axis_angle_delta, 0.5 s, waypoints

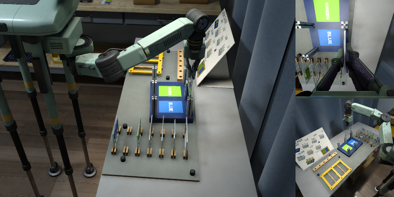R 733 -89 1049, 0 4 -100, 100 6 1, 2. Base. Camera 636 -1171 1767, -6 78 -62, 100 8 0

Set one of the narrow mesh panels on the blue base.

position: 0.0 0.2 -4.4; rotation: -0.92 -0.08 0.38 1.3; gripper: 0.0
